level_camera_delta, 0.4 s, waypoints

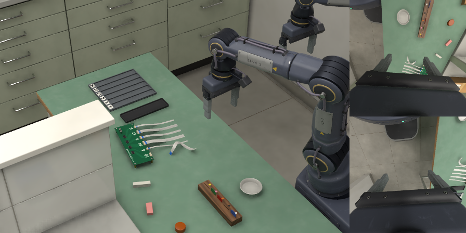R 385 1063 1570, 0 100 0, -85 0 -53, 110. L 128 1083 1325, 0 100 0, -82 0 -58, 87. Camera 1347, 0 64 77, 100 1 0

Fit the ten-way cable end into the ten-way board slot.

R499500500 L409564521499442496477
